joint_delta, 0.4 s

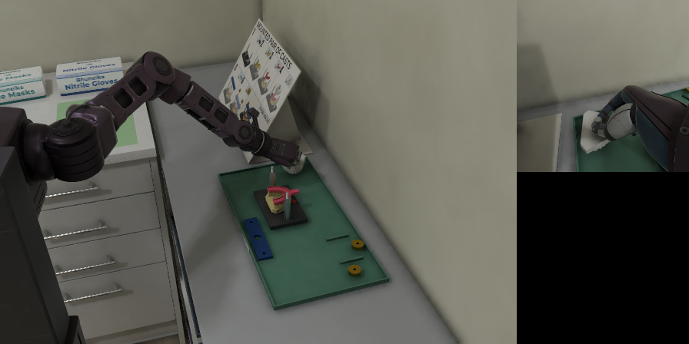R joints 94 19 137 79 28 -13 -91, 450 -619 55, 56 -32 -77, -45 -89 4, 2, tips 13 29 104, 13 50 105, 5 37 55, -8 33 50, -17 32 45. Torso joints 710. Base. Camera -825 -430 903, 82 -6 -57, -9 -100 -3

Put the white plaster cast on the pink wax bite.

R676569524626321390440498t501511497i502489496m500501498r499500498l500501499 T497 B500500500
